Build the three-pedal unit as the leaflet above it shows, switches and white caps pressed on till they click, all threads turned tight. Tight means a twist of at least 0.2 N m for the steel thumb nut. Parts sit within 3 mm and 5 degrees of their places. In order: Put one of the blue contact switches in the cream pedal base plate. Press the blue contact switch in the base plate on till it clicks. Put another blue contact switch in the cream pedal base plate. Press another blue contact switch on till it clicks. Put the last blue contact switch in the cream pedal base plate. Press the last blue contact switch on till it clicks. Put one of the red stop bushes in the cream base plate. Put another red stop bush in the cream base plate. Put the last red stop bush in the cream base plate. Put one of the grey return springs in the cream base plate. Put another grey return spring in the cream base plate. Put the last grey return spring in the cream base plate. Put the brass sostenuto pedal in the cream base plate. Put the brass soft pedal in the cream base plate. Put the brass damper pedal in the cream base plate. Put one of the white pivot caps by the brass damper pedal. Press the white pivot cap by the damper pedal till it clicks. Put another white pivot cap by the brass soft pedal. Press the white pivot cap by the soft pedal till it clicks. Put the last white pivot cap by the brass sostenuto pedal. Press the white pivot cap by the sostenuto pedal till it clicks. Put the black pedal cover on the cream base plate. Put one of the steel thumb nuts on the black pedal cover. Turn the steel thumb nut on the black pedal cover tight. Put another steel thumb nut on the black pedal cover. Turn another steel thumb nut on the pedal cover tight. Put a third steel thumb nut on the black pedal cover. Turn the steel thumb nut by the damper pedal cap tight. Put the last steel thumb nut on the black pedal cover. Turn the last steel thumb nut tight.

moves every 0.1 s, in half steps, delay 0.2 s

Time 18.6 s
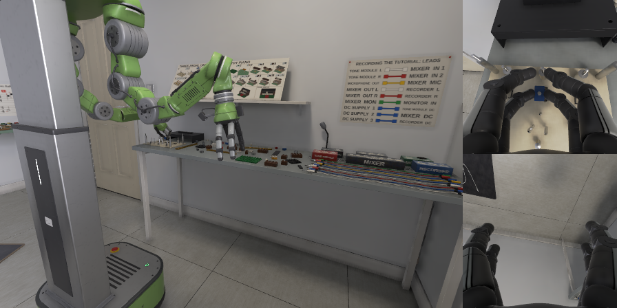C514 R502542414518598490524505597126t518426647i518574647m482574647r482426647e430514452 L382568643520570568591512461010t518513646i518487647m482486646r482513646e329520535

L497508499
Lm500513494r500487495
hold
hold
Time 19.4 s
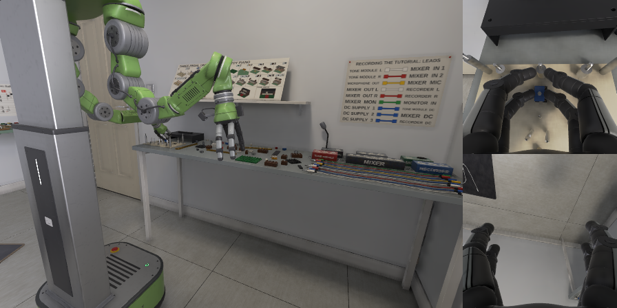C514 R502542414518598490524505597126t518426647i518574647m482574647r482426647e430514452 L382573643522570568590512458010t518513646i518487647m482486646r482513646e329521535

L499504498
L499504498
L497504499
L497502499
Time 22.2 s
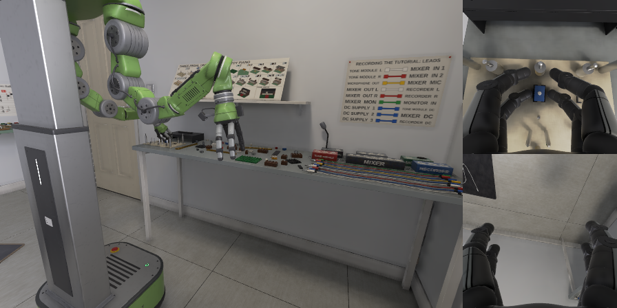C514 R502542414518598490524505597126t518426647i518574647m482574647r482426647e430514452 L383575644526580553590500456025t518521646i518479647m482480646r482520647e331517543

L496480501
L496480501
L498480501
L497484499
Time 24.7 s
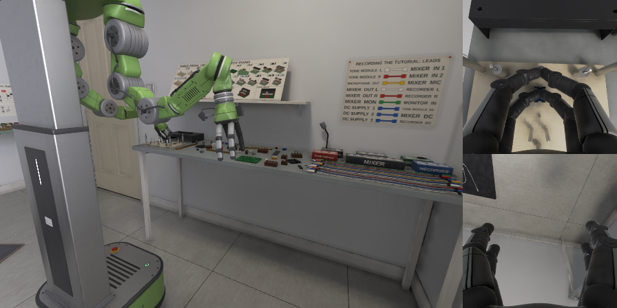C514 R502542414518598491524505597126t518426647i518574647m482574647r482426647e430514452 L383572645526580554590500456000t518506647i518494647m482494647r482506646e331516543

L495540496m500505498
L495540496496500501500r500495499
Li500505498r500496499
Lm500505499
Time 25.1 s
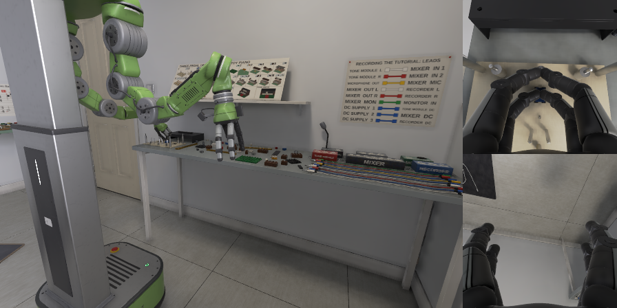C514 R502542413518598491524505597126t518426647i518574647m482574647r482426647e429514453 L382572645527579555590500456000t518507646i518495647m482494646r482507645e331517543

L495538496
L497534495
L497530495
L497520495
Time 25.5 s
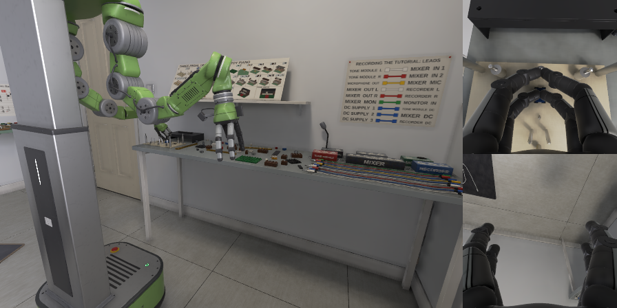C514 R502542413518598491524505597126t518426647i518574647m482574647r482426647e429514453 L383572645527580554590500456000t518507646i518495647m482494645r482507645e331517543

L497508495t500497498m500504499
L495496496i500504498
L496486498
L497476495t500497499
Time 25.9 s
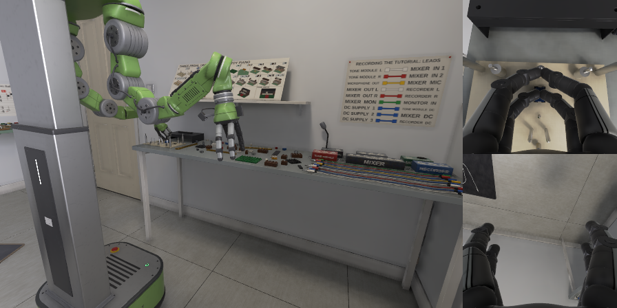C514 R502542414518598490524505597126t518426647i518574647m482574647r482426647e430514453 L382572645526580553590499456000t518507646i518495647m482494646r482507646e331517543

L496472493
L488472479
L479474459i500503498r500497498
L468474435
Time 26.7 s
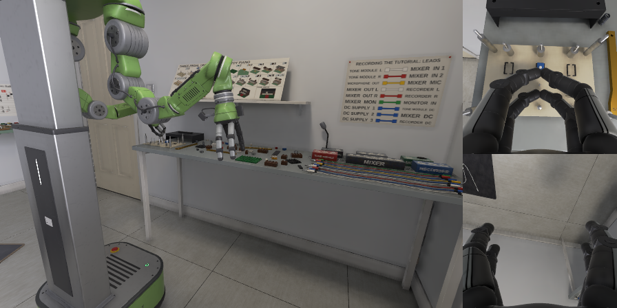C514 R502542414518598490524505597126t518426647i518574647m482574647r482426647e430514452 L375563629526580553590499456000t518507646i518494646m482494646r482507645e324519530

L452488404
L451488403
L451488403
Re500498500 L452486404e451490407
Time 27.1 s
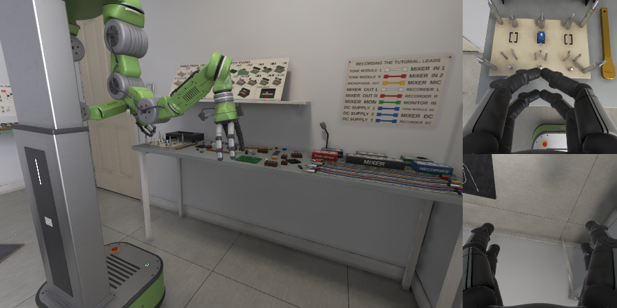C514 R502542414518598490524505597126t518426647i518574647m482574647r482426647e430514452 L365560609526580554590499456000t518507646i518494646m482494646r482507645e314520510

L452486404
L452488404
L452488404
L456490414
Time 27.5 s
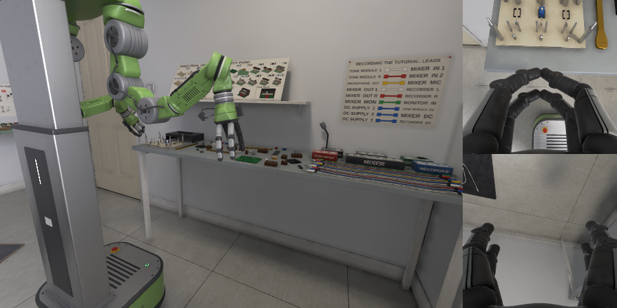C514 R502542414518598491524505597126t518426647i518574647m482574647r482426647e429513453 L354556588526580553590499456000t518507646i518494646m482494646r482507645e303517490

L462492427
L472494444
L481496465
L490500482t500498499m500503499
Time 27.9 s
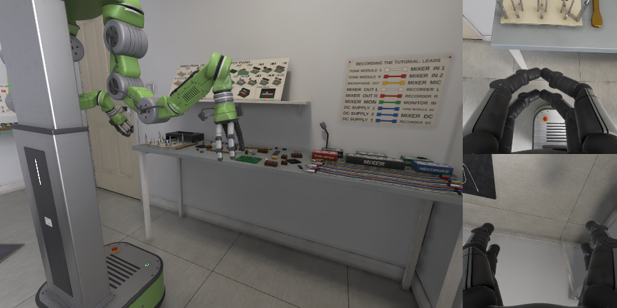C514 R502542414518598491524505597126t518426647i518574647m482574647r482426647e429513453 L346554571526580553590499456000t518507646i518494646m482494646r482507645e293510472

Le500534500
hold
hold
hold
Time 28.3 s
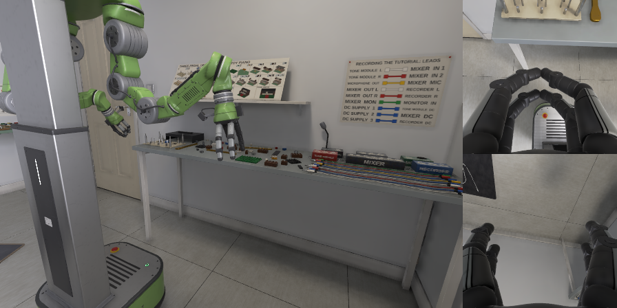C514 R502542414518598491524505597126t518426647i518574647m482574647r482426647e429513453 L344554567526580553590499456000t518507646i518494646m482494646r482507645e289510467

Le505528504
Le505528504
L498502504
Le502530503
Le502528506
hold
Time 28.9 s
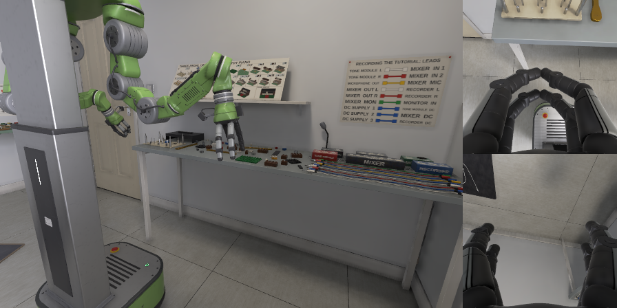C514 R502542414518598491524505597126t518426647i518574647m482574647r482426647e429513453 L344554567526580553590499456000t518507646i518494646m482494646r482507645e290510467

hold
Le501506504
B502496500
B506490500
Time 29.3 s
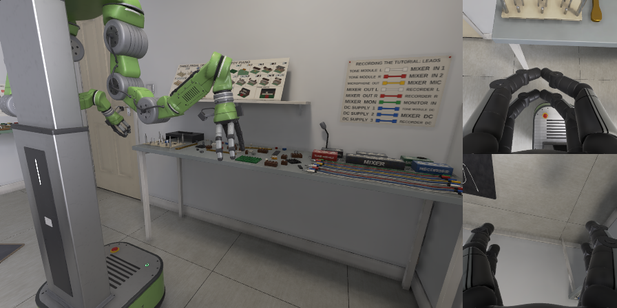C514 R502542414518598491524505597126t518426647i518574647m482574647r482426647e429513453 L344554567526580553590500456000t518507646i518494646m482494646r482507645e290512468

B511482500
Lr500496499 B516475500
Lm500504499 B520469500
B523463500
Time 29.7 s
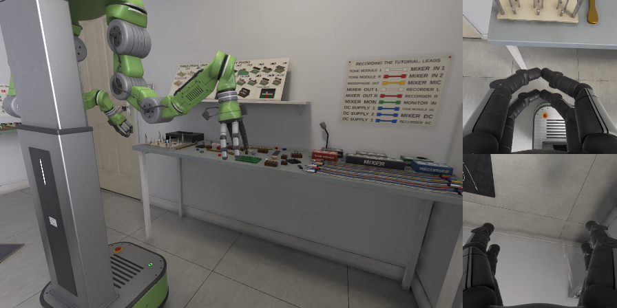C514 R507541414519598491524505597126t518426647i518574647m482574647r482426647e434513453 L349554568527580553590499456000t518507646i518494646m482494646r482507645e294513468

Lm500504498 B526458500
B529453500
B532449500
B534445501
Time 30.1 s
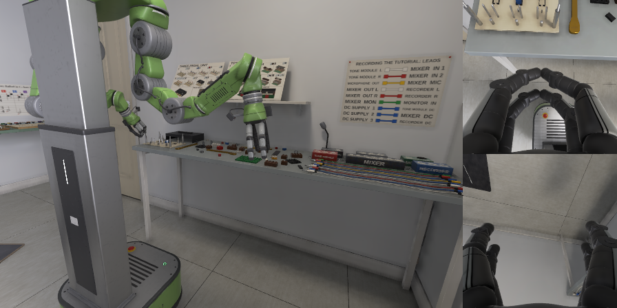C514 R527542417518598491524505597126t518426647i518574647m482574647r482426647e452513455 L369554570526580553590499456000t518507646i518494646m482494646r482507646e312513470

B536442501
B537440500
B538439500
B538439500
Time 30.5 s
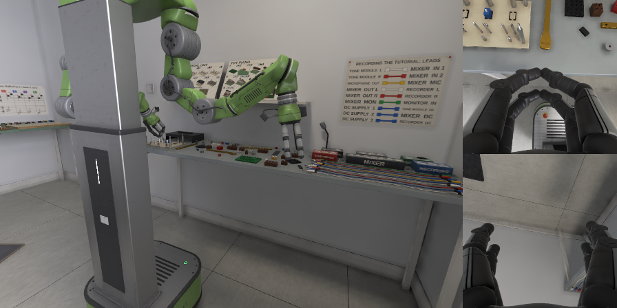C514 R556542420518598491523505597126t518426647i518574647m482574647r482426647e479513458 L397554573526580553590499457000t518507646i518494646m482494646r482507646e340513473

B537439500
B536441500
B535443500
B534446500
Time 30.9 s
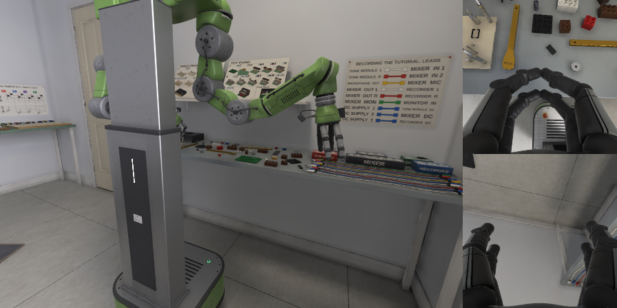C514 R587542423518598491523505597126t518426647i518574647m482574647r482426647e510513461 L428554576526581553590500457000t518507646i518494646m482494646r482507646e370513476

B532449500
B528454501
B525459501
B522465500
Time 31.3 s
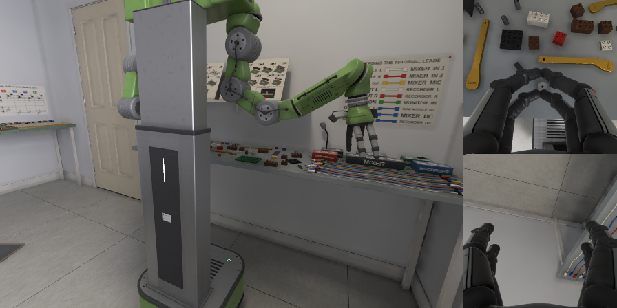C514 R614542426518598491523505597126t518426647i518574647m482574647r482426647e537513464 L455554579526581553590500457000t518507646i518494646m482494646r482507646e398513479

B518471499
B514477500
B510484500
B505491500
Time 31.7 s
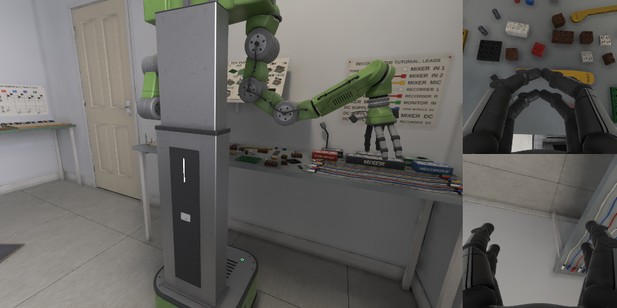C514 R630542428518598490523505597126t518426647i518574647m482574647r482426647e556513466 L472554581526581553590500457000t518507646i518494646m482494646r482507646e416513481

Lr500497499
hold
hold
hold
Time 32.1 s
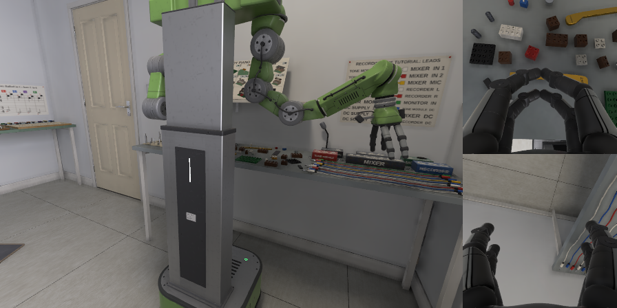C514 R634542428518598490523505597126t518426647i518574647m482574647r482426647e561513467 L476554581526581553590500457000t518507646i518494646m482494646r482507646e422513481

hold
hold
hold
L498500501
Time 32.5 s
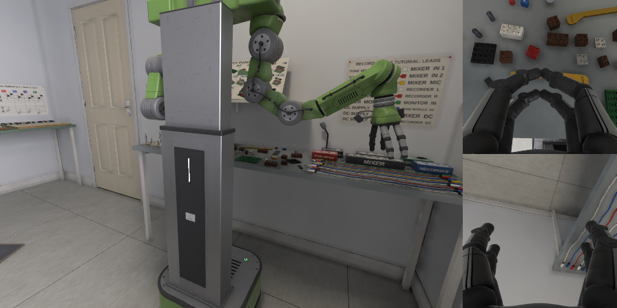C514 R634542428518598491523505597126t518426647i518574647m482574647r482426647e561513467 L475554581526581553590500457000t518507646i518494646m482494646r482507646e421513481

hold
hold
L501502512500496500500t500499499i500502499m500502499r500498499
L506504523500490500500t500505500i500495500m500494500r500505500
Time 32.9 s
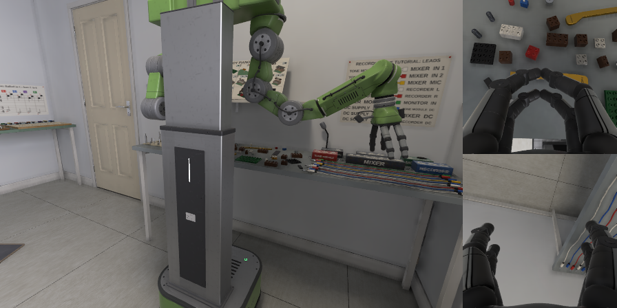C514 R634542428518598491523505597126t518426647i518574647m482574647r482426647e561513467 L475554581526580553590499457000t518507646i518494646m482494646r482507646e421513481

Re500498500 L510506544502480499500t500513501i500486501m500485501r500514501e506540552
L514508560502470499500t500515501i500483501m500483501r500516501
L518512573502464499500t500510500
L520512579503462501500i500494500m500494500r500505500
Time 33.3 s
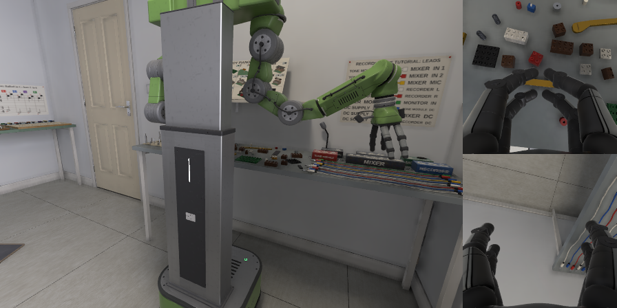C514 R634542428518598491523505597126t518426647i518574647m482574647r482426647e561513467 L477555588521580556594499466013t518516647i518487647m482486646r482515646e422517487

L521510580503462501500m500499500
L521510577503462501500t500499500m500501500r500499500
L521510577503462501500i500501500
L521510577503462501500m500501500
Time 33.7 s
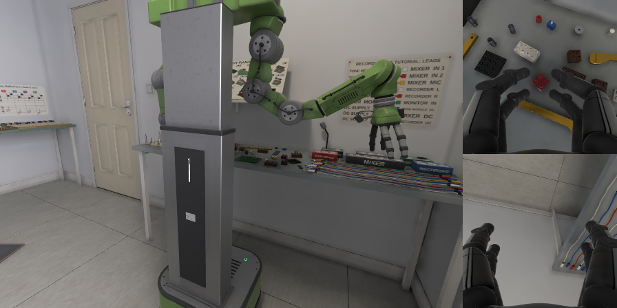C514 R634542428518598491523505597126t518426647i518574647m482574647r482426647e561513467 L481557605504579561600499494029t518523646i518478647m482477647r482523647e431526505

L521510577503462501500m500501500r500499500
L520512576503462501500
L519510574506464501500t500499500i500501500m500501500r500499500
L519510571508466504500m500501500
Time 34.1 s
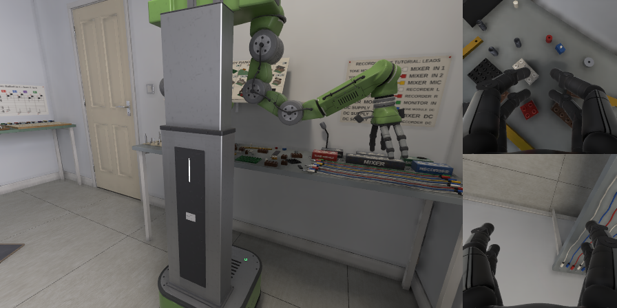C514 R634542428518598491523505597126t518426647i518574647m482574647r482426647e561513467 L486560621486578561597500522027t518521646i518479647m482478647r482522647e445529523

L519508560514468507500
L518508551521472510500
L515508548520476511500
L515508550516476509500
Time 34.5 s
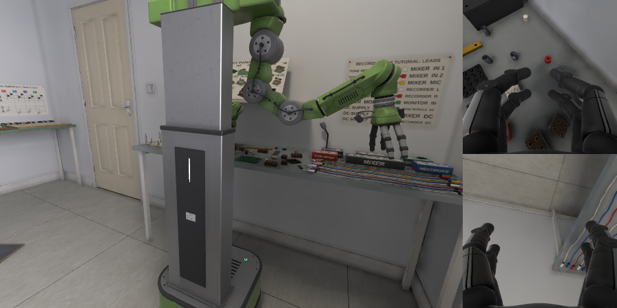C514 R634542428518598490523505597126t518426647i518574647m482574647r482426647e561513467 L490562636467572561589500546025t518521646i518479647m482479647r482521647e458528539

L513510551507474503500
L513512551499476498500
L510514544494480495500
L505518533492484491500
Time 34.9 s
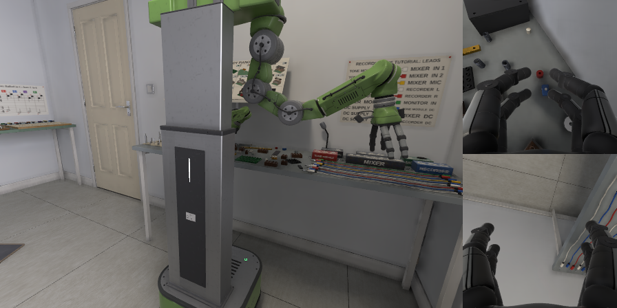C514 R634542428518598491523505597126t518426647i518574647m482574647r482426647e561513467 L493564647452565559578500563025t518521646i518480647m482479647r482521647e470524551

L501518519490492490500
L497516507490498490500
L494512499493502490500
L496506498493502490500
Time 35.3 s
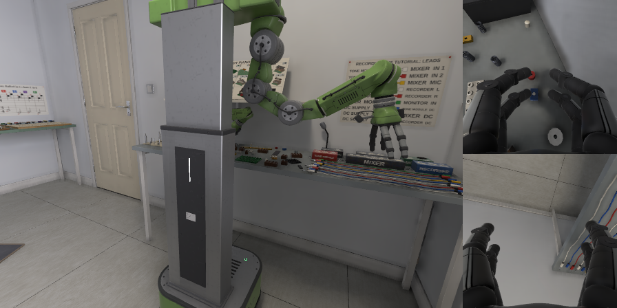C514 R634542429518598490523505597126t518426647i518574647m482574647r482426647e561513467 L495568653450571550571501570025t518521646i518480647m482479647r482521647e477517562

L497502499
L498500501
hold
hold
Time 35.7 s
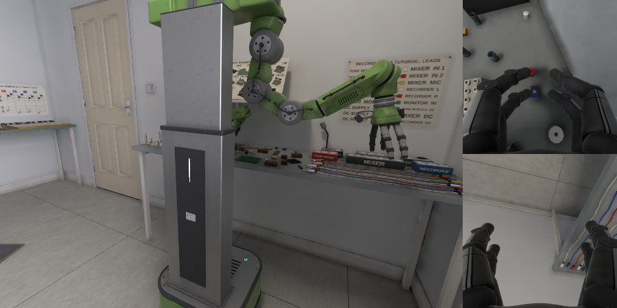C514 R634542428518598491523505597126t518426647i518574647m482574647r482426647e561513467 L495569653454575548572500570025t518521646i518480647m482479647r482521647e476517563

hold
hold
L496498498
hold
L496498498
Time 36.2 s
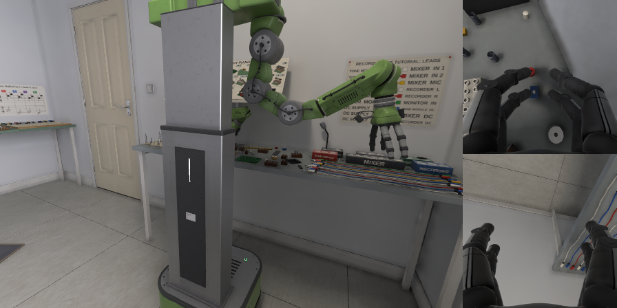C514 R634542428518598490523505597126t518426647i518574647m482574647r482426647e561513467 L495570653454575548572500569025t518521646i518480647m482479647r482521647e476517563

hold
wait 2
L491500497500498500500
L484502494499496498500
L483512497493496493500
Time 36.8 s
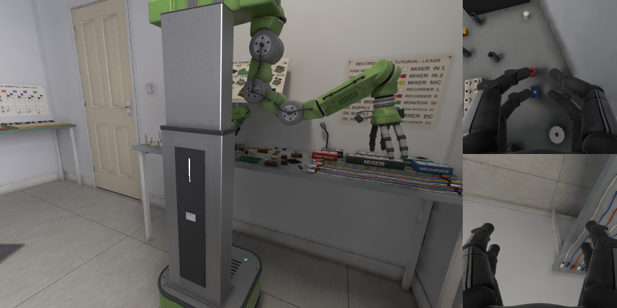C514 R634542428518598490523505597126t518426647i518574647m482574647r482426647e561513467 L494569653454575548572500570025t518521646i518480647m482479647r482521647e475517562

L487522499487498487500
L491530501489498488500
L496532501493500493500
L497524499
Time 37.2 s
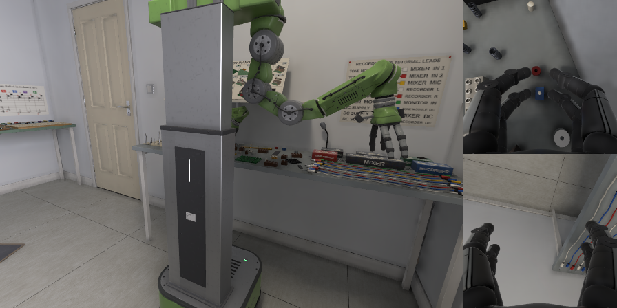C514 R634542428518598491523505597126t518426647i518574647m482574647r482426647e561513467 L492573652457580542570500571025t518521646i518480647m482479647r482521647e474517563

L497514499499500498500
L498508497
hold
hold
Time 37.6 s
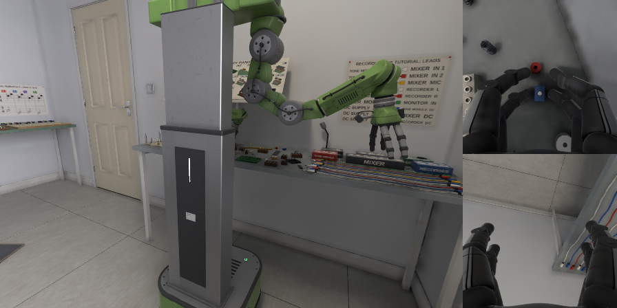C514 R634542428518598490523505597126t518426647i518574647m482574647r482426647e561513467 L492578652459582540570501571025t518521646i518480647m482479647r482521647e473517564

hold
Lt500496500i500506500m500505500r500495500
hold
Lt500496500i500506500m500505500r500495500
Lt500496501i500504500m500505500r500495500
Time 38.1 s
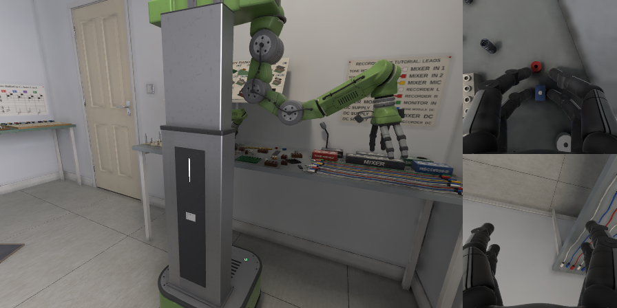C514 R634542428518598490523505597126t518426647i518574647m482574647r482426647e561513467 L492578652459582540570500571021t518519646i518482647m482481647r482519647e473518564

Lt500497499i500506498m500506498r500494498
Lt500488495i500519492m500518492r500482492
L497496499t500481490i500528484m500529484r500471484
L497488499t500485492i500522487m500527486r500473486
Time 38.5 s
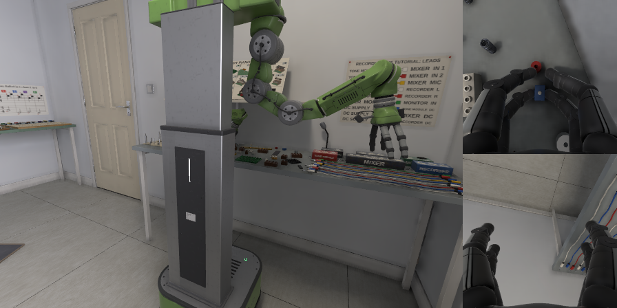C514 R634542428518598490523505597126t518426647i518574647m482574647r482426647e561513467 L492578652459582540570500571009t518514646i518489646m482486646r482515647e473518564

L497478499503500501500t500492497i500512494m500522490r500478490
L499468498505500504500t500500499i500502499m500512495r500488495
L502462499508500509500t500506502i500492503m500503499r500497499
L502466496512500514500
